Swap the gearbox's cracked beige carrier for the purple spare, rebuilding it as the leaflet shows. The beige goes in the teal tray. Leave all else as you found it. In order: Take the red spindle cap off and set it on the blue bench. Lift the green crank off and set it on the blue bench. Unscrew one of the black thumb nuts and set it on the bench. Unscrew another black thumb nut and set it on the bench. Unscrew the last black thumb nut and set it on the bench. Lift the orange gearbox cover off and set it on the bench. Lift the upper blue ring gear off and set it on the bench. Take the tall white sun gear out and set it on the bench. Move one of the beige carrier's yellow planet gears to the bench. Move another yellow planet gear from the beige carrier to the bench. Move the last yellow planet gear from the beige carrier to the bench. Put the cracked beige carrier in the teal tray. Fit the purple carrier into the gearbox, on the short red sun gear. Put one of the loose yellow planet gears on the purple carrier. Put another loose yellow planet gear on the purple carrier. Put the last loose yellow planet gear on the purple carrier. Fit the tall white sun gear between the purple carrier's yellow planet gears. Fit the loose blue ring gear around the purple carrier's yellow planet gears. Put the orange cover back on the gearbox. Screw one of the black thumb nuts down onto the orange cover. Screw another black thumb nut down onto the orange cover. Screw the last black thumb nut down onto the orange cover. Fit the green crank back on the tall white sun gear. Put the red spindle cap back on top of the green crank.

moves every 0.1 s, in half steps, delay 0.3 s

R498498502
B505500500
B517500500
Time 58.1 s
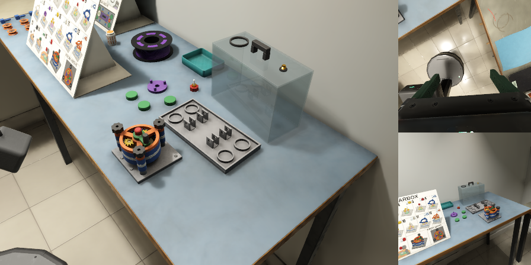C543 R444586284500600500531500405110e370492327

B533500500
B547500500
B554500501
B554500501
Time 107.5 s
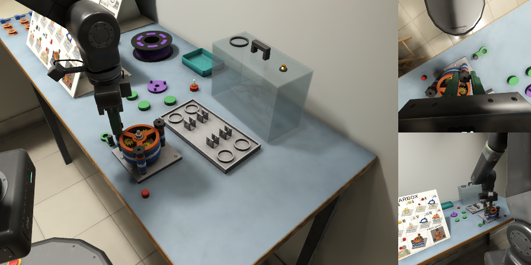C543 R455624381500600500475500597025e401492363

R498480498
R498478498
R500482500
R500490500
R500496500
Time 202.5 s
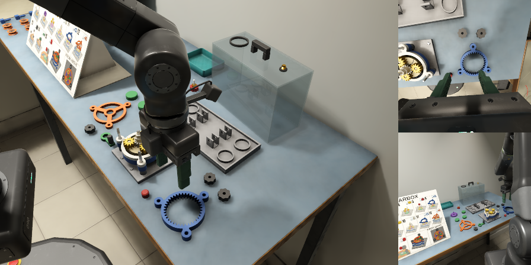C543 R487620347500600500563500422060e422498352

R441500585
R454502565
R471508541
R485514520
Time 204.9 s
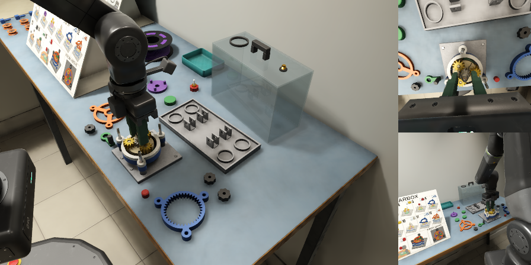C543 R467628376500600500563500422028e412496365

hold
hold
hold
hold
hold
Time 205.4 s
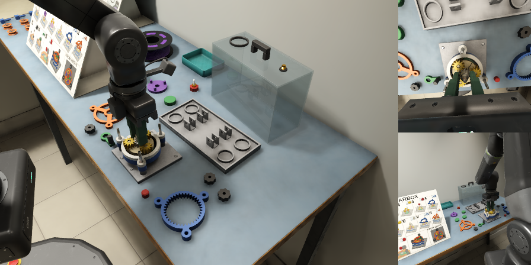C543 R467629376500600500563500422017e412496365

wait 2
R500488500
R500476500
R498462500
R498454500
R498456500
R500466500
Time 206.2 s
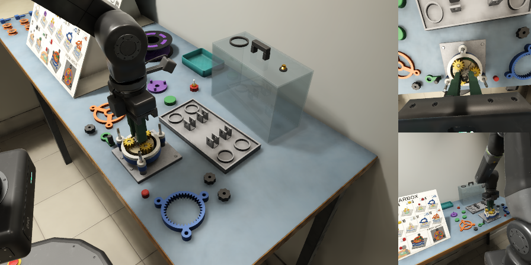C543 R467626376500600500563500422016e411495364

R500482500
hold
hold
R502490496
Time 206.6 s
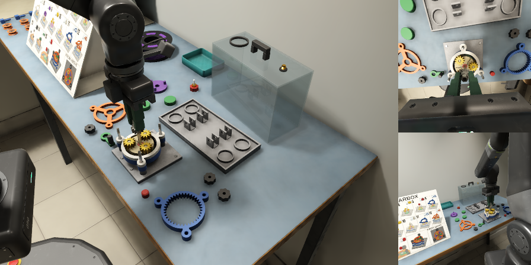C543 R467618376500600500563500422016e404493361

R513482496
R536484488
R561496481
R588506475
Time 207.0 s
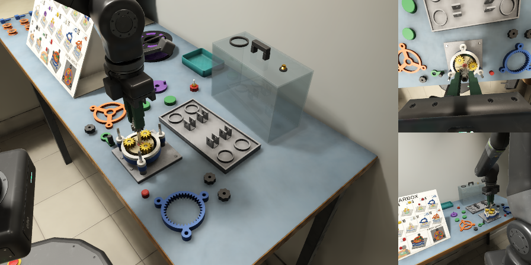C543 R467616376500600500563500422016e403493360

R602514472
R594538473
R573562479
R544578487
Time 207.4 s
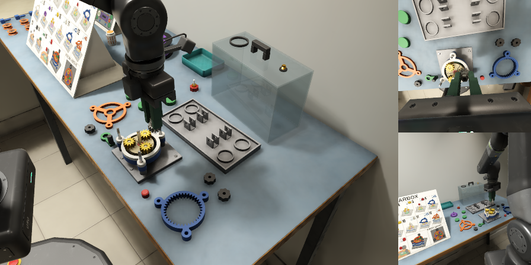C543 R480615372499600500563501422016e412495361

R519582494
R504570499
R498550500
R498532500
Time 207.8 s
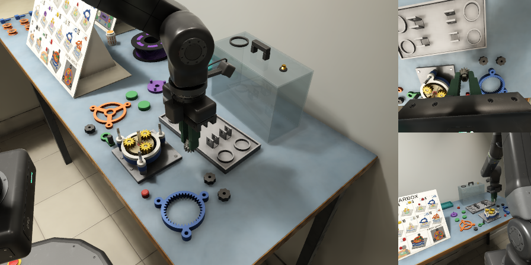C543 R496627368499600500563501422016e430504364

R498520500
R498510500
hold
hold
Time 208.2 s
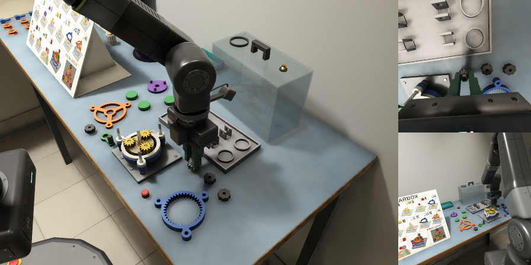C543 R497639368500600500563500422016e438509366

R498500500500500500512
hold
hold
hold
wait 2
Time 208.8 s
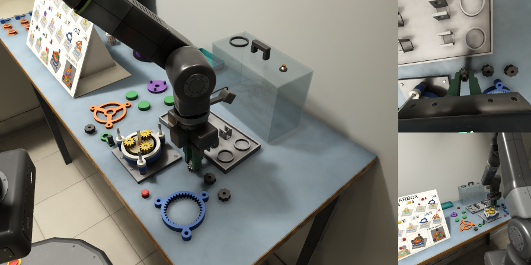C543 R497640368500600500563500422016e439510366

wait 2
R498484500
R498472500500502500507
R498462500500512500500
R498456500500528500500
R492440501500556500500
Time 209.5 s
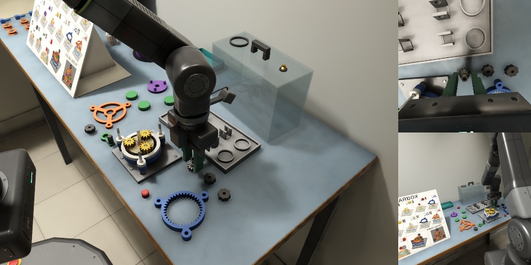C543 R497639368500600500563500422028e438509366

R482430502500584500500
R461434505500602500500
R440448509500612500500
R422468510500610500500
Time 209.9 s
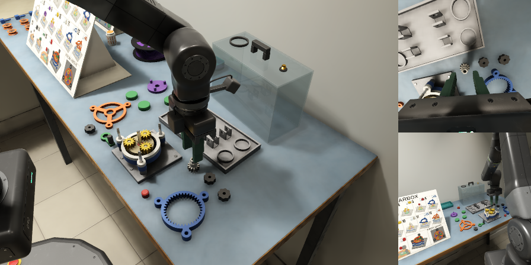C543 R496630368500600500544500410035e432505364

R414484511500602500500
R422494510500586500500
R436500508500566500500
R461508503500544500500
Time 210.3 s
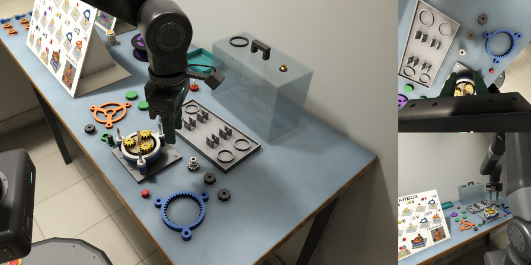C543 R485619369500600500468500405035e417497361

R482512502500526500500
R494510499500512502500
R498504500
hold
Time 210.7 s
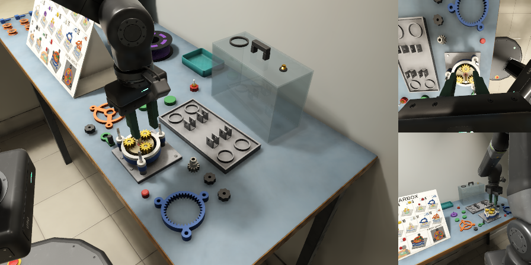C543 R471619371501600500426500433035e408494360

hold
R498514500
R498528500
R500540500
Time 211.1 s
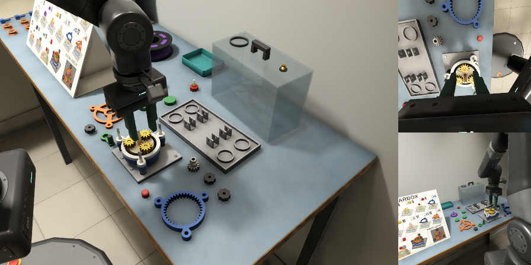C543 R471620371500600500422499437035e408494361

R500544500
R500538500
R498526500
R498512500
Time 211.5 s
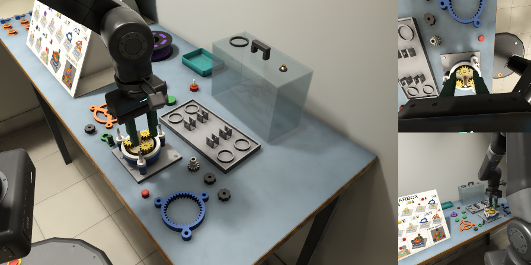C543 R471625371499600500422499437035e413496363

R498504498
hold
R498498500500500498465
hold
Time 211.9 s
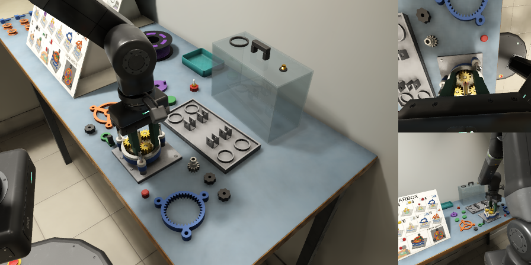C543 R471632371499600500422499437035e417498365

hold
hold
hold
hold
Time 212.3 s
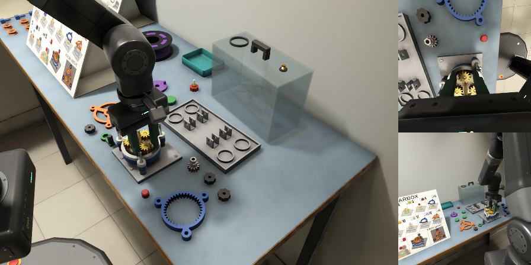C543 R471632371500600500422500437035e417498365

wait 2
R500490500
R500478500
R498464498
R498454498
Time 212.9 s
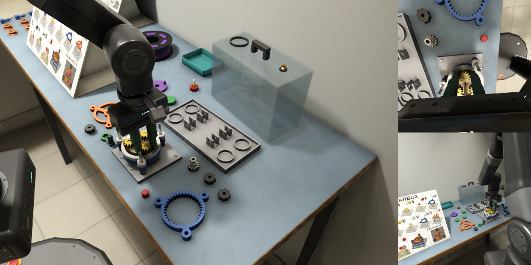C543 R471632371500600500422500437025e417498365

R498456500
R498468500
R498482500
hold
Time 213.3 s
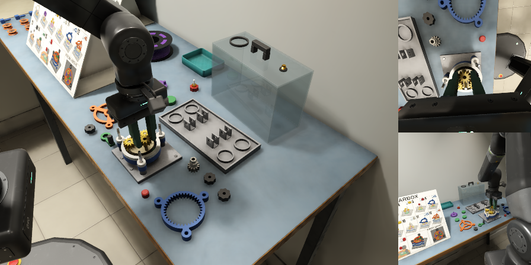C543 R471625371501600500422500437025e412495362

hold
hold
R502492498500486500500
R507484495500468500500
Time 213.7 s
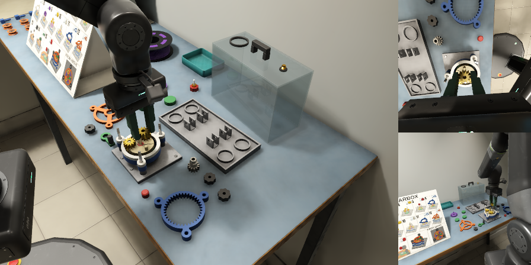C543 R471620371500600500422500437025e408494361

R522486483500448500500
R540494469500428500500
R558502457500406502500
R564510452500392500500
R556536459500390500500
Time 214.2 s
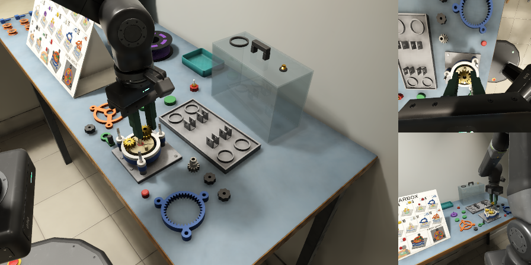C543 R473618370500600500438500421025e408494360

R540560471500396500500
R522578485498414498500
R507582495500432498500
R498570500500452498500
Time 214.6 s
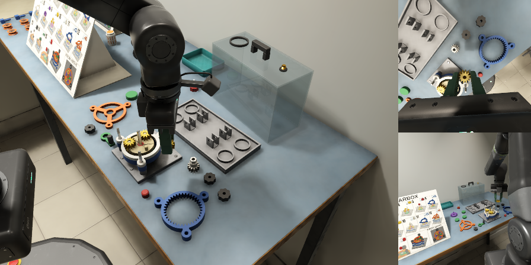C543 R486621361499600501508501400025e420498359

R496552500500468500500
R496532500500482500500
R498520500
R498510500
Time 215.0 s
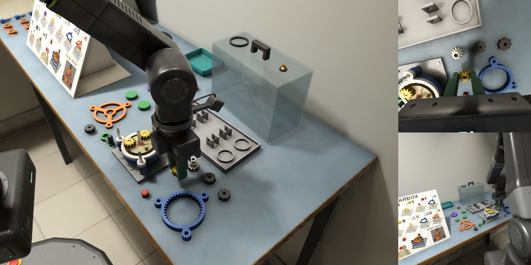C543 R489638359500600500556500417025e433505361

hold
hold
R498500500500500500510
hold
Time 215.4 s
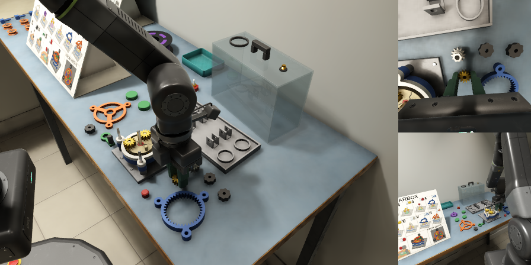C543 R489643359500600500563500422025e437508362

hold
hold
hold
hold
hold
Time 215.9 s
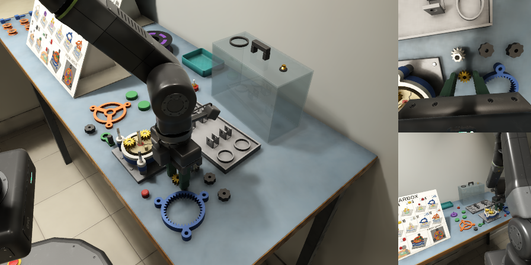C543 R489643359499600500563500422035e437508362

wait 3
R498498502
hold
R498498500
hold
hold
R498486500
R498470500500498500500
R498444500500490500500
R498424502500480498500
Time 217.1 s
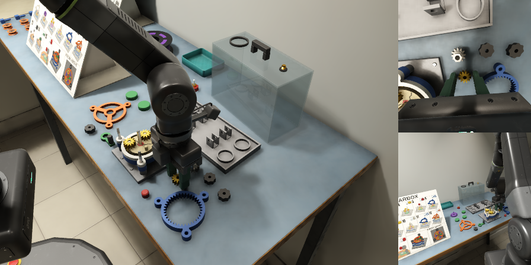C543 R489643359499600500563500422035e437508362

R491412507500474498500
R484414516500470500500
R468434534500468502500
R453460555500468500500
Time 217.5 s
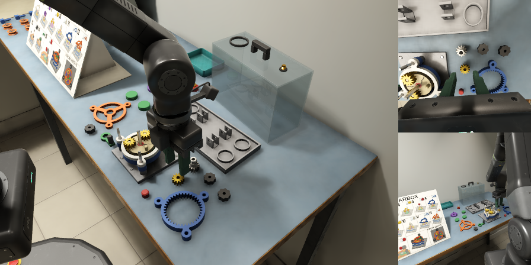C543 R489630359500600500570500429035e429503360

R439482569500470500500
R434494574500472500500
R443500565500476500500
R456502549500480500500
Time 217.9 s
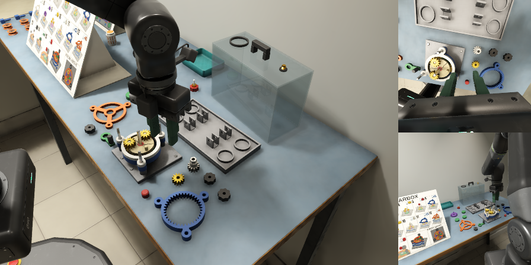C543 R481618368500600500585500447035e415496360

R474508529502488502500
R486512514502494502500
R495510505500496500500
hold
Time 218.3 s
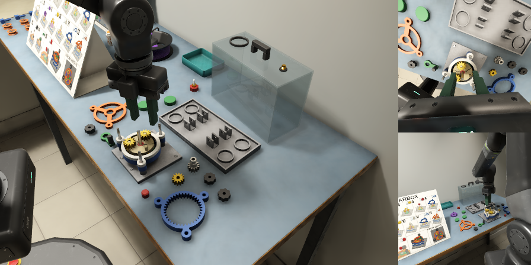C543 R470618381500600499593499462035e407494363

hold
hold
hold
hold
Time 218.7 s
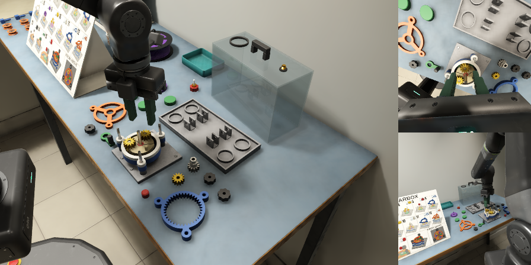C543 R469620382500600500593500464035e408494364

R500500498
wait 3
R500512500
R500528500500498500500
R498542500
R498546500500498500500
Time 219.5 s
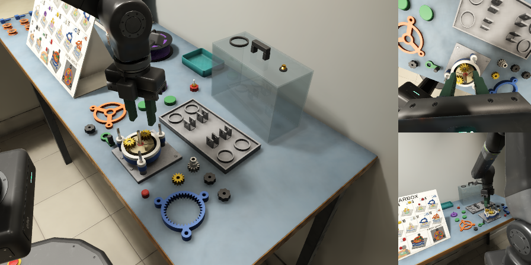C543 R469620382500600500593500464035e408494364

R498538500
R498526498
R498512498
hold
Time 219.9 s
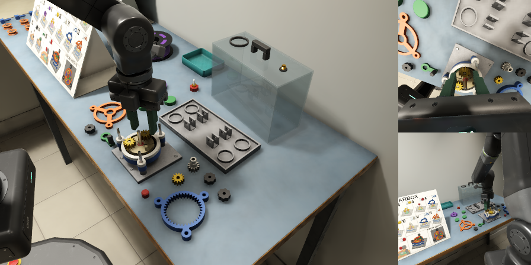C543 R469628382500600500594500465035e414497368

hold
R498498500500498500465
hold
hold
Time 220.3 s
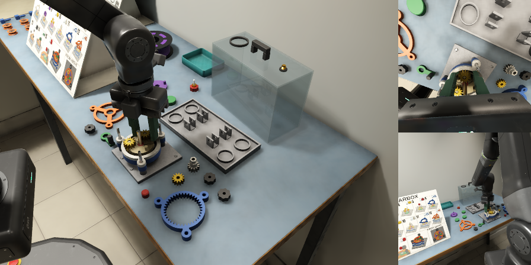C543 R469632382500600500594500466035e416498369

hold
hold
hold
hold
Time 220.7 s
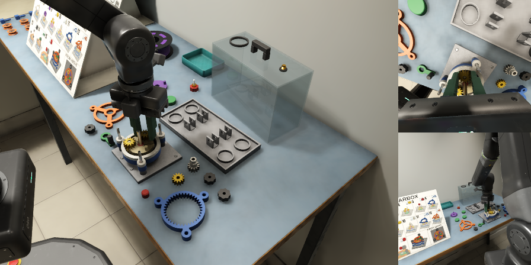C543 R469631382500600500594500466026e416498369

hold
R498490498
R498478498
R498464500
R498454500
R500456500
R500468500
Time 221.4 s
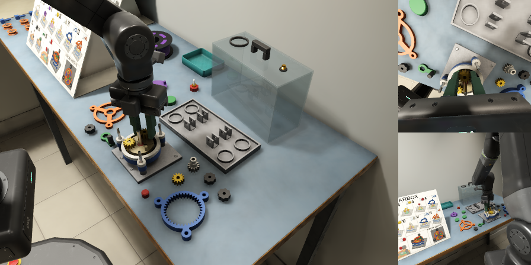C543 R469629382500600500594500466025e414497368

R500482500
hold
hold
hold
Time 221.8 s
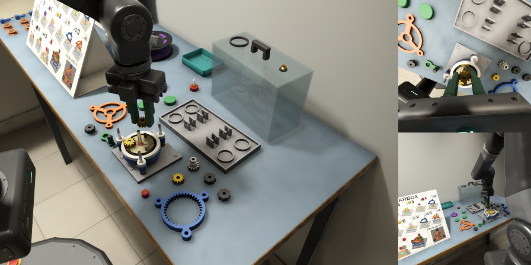C543 R469621382500600500594500466025e408495365

R496492501500506500500
R491484509500512500500
R478484528502520500500
R464494546502526500500
R450506562500534500500
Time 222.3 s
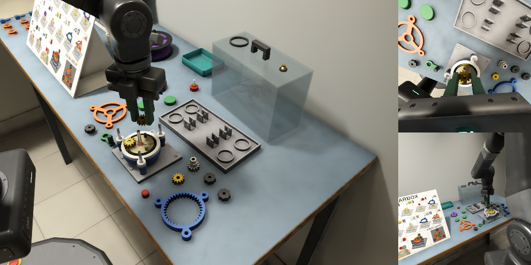C543 R469620382500600499594500465025e408494364

R445516570500540500500
R454540561500540500500
R468564542502536500500
R483580522502528500500
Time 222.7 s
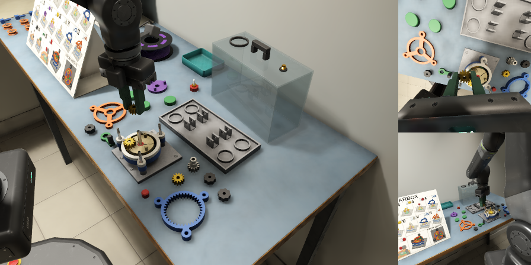C543 R462618391500600500585500448025e403493366

R493580507502520500500
R498566500500514500500
R500546498500510500500
R498530498
